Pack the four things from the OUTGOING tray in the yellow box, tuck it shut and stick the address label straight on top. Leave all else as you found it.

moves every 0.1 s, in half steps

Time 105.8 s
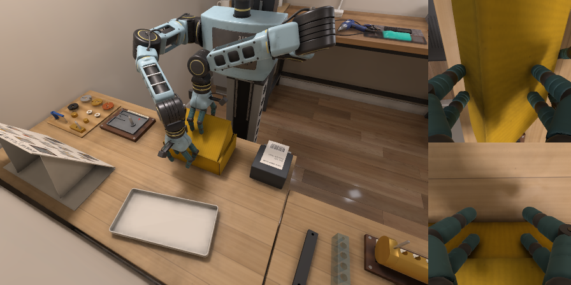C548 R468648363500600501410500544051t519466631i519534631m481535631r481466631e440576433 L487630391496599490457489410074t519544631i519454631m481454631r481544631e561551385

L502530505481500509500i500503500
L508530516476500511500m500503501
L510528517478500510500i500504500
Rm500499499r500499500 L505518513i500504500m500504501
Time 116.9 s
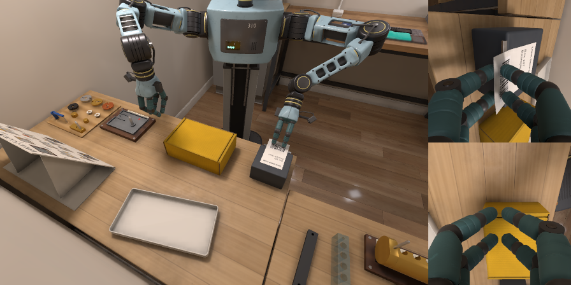C548 R446616393500600500544500590004t519490631i519510631m481510631r481490631e424558467 L557642376467567433471426440001t519508631i519491631m481491631r481511631e640579445

Lt500499499i500501500m500505500r500496500
Lt500500499m500500499r500496500
L499498502t500496498i500505498m500504498r500498499
L499492502t500492497i500510496m500508496r500494497
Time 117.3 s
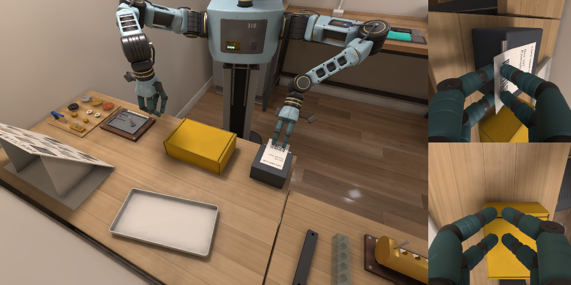C548 R446616393500600500544500590004t519490631i519510631m481510631r481490631e424558467 L557642376467567433471426440000t519508631i519491631m481492631r481508631e640579445

L500480500t500489496i500514494m500514494r500490495
L500468500i500513494m500513494r500489495
L501446503
L502428505m500510495
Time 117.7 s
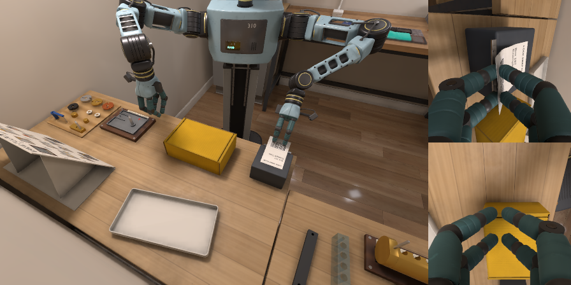C548 R446616393500600500544500590004t519490631i519510631m481510631r481490631e424558467 L557637375467567433471426440000t519505631i519494631m481495630r481507630e640577446

L503408508e510464517
L504404510e509464519
L502418510e508470516
L502442510e506484511
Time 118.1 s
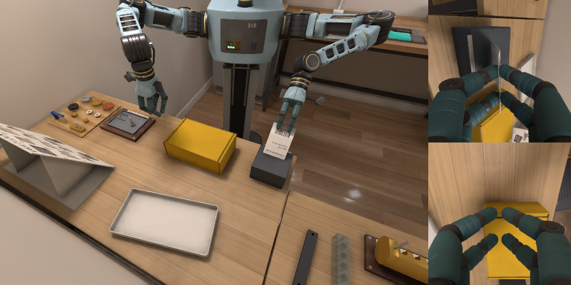C548 R446616393500600500544500590004t519490631i519510631m481510631r481490631e424558467 L558622377467567433471426440000t519505631i519494631m481495630r481507630e642572449

L502466505e502490505
Le499492502
hold
hold
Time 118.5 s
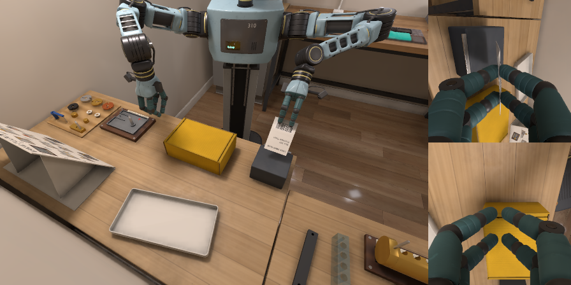C548 R446616393500600500544500590004t519490631i519510631m481510631r481490631e424558467 L558618377467567433471426440000t519505631i519494631m481495630r481507630e643570450

hold
L485498505
L465498507498500499500
L434496511
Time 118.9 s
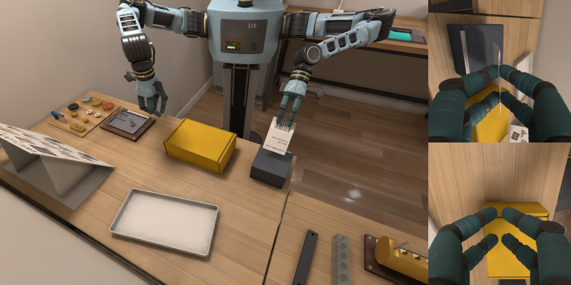C548 R446616393500600500544500590004t519490631i519510631m481510631r481490631e424558467 L556617377467567433471426440000t519505631i519494631m481495630r481507630e641570448

L407496515
L387496520e416476432
L379494521500502500500e404474434
L378494522e393476440
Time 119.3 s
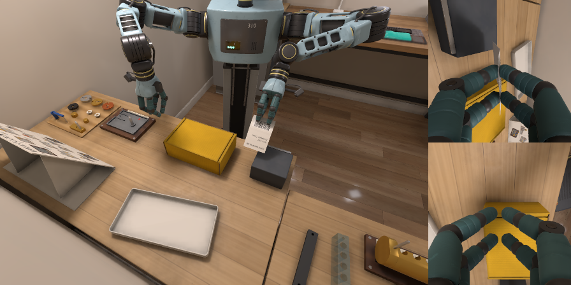C548 R446616393500600500544500590004t519490631i519510631m481510631r481490631e424558467 L537617380468567433470426440000t519505631i519494631m481495630r481507630e628565437

L378494522498502499500e390482447
L378492522e384486456
L378494522r500489495e383490464
L378494522e381494474
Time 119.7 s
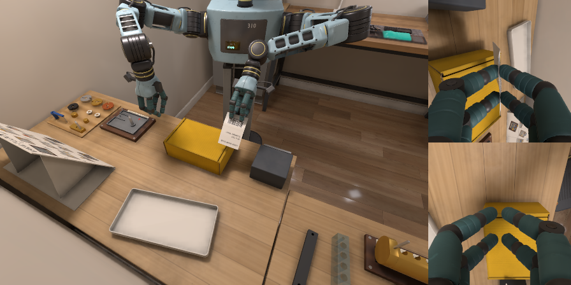C548 R446616393500600500544500590004t519490631i519510631m481510631r481490631e424558467 L515616383468567433469426441000t519505631i519494631m481495630r481507630e607562429

L379494521
L381496519498502499500
L390502519
L411518517
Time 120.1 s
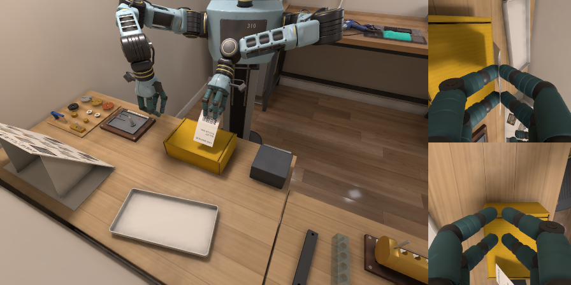C548 R446616393500600500544500590004t519490631i519510631m481510631r481490631e424558467 L493616386468567433469426441000t519505631i519494631m481495630r481507630e586563426

L440536514
L472548514499502502500
L496550514e486520496
L511548520
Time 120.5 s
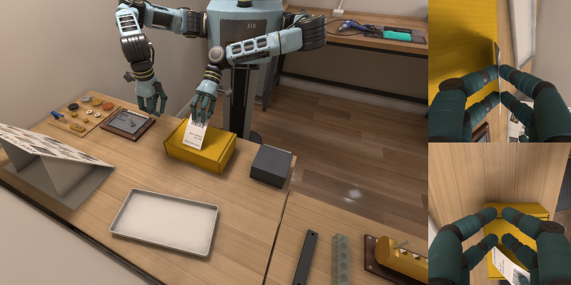C548 R446616393500600500544500590004t519490631i519510631m481510631r481490631e424558467 L485623389468567433468426441000t519505631i519494631m481495630r481507630e577567426

R506500502 L514542523
R515510495 L515542526
R530520486 L512542522
R555540471 L512544518
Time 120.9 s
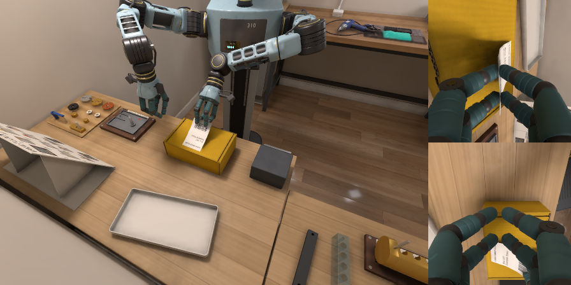C548 R448618392500600500544500590004t519490631i519510631m481510631r481490631e425558465 L487631393467566433468425442000t519505631i519494631m481495630r481507630e578570425

R577556461 L509542515
R594566453 L509534510
R602564449 L506524507
R604558448
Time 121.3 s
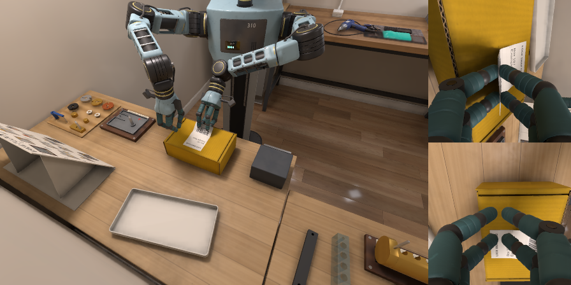C548 R462628384500600500544500590004t519490631i519510631m481510631r481490631e435562455 L488638395467566433468425441000t519505631i519494631m481495630r481507630e577573425

R603550452
R582546465
R558540476
R531530489 L503498503
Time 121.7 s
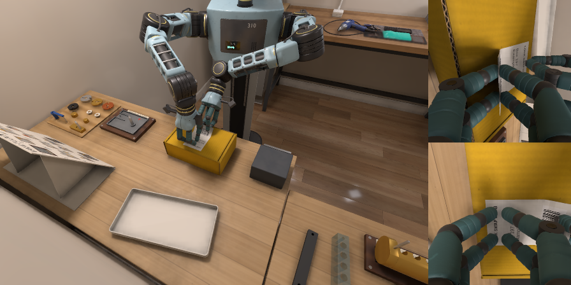C548 R477637377500600500544500590004t519490631i519510631m481510631r481490631e447568446 L488638395467566433468425441000t519505631i519494631m481495630r481507630e577574425

R514520497
Lm500509496r500489494
R501504503500500500500
hold
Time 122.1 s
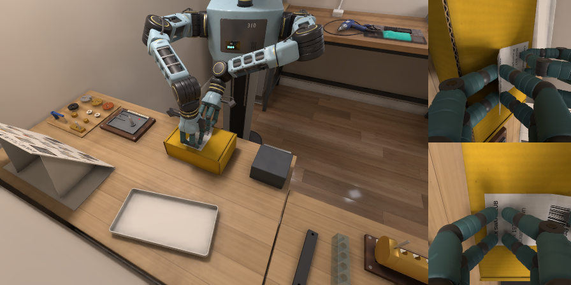C548 R479640376500600500544500590003t519491631i519510631m481510631r481490631e449570445 L488638395467566433468425442000t519505631i519494631m481495630r481507630e577574425

Rt500499500
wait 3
L504498502
Rt499498500
hold
Rr500499500
Rt500499501
Ri500499500m500499500r500501500
Rt501503499i500494498m500494498r500506498
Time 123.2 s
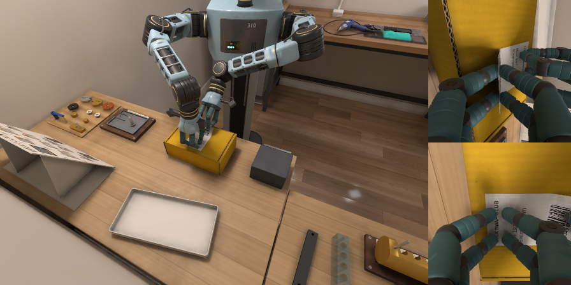C548 R479640376500600500544500590004t518490631i519510631m481510631r481490631e449570445 L488638395467566433468425441000t519505631i519494631m481495630r481507630e577574425

Rt501506497i500489495m500489495r500511495 L504496502502498501500t500496498i500506498m500505498r500495498
R503504503i500491496m500491496r500509496 L504494500503496503500t500499500i500499500m500499500r500500501
Rt500498501i500504501m500503501r500496501 L504492500503496503500t500502500i500498500m500498500r500502500
L503492497504498502500t500504500i500496500m500496500r500504500
